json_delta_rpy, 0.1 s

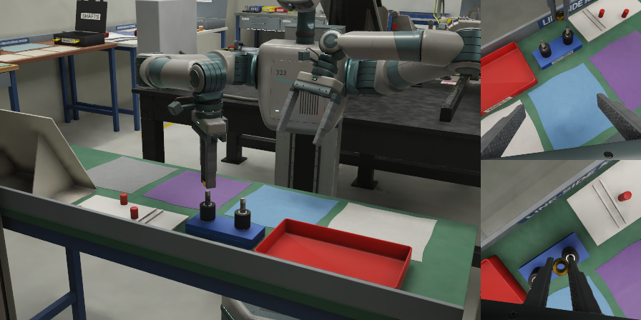R 706 -88 151, -1 0 -100, -77 -64 1, 27. L 483 87 226, 38 -24 -89, -53 -85 0, 128. Base. Camera 1837 371 645, -89 -30 -34, -32 95 1

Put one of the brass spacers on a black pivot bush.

{"right": {"position": {"x": -1.5, "y": 13.1, "z": 0.0}, "rotation": {"roll": 0.1, "pitch": -0.3, "yaw": 1.5}, "grip": 0.00}, "left": {"position": {"x": 0.0, "y": 0.3, "z": 0.0}}}
